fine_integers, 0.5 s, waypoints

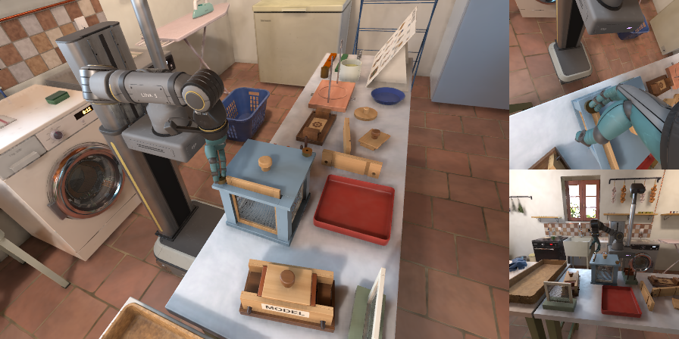R 428 -254 220, 22 -47 -86, -35 78 -52, 48, tips 12 8 105, 19 67 106, 6 69 105. Base. Camera 742 -628 659, -36 64 -67, 91 41 -10
42822,-25377,22013,-6100,28519,-7918,4756,1231,790,10454,1913,6700,10570,574,6911,10535,0,0,0

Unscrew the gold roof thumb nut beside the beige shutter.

42439,-25929,22764,-3593,29378,-8435,5685,1241,737,10462,2215,7952,10473,611,7431,10546,6,-10,-2
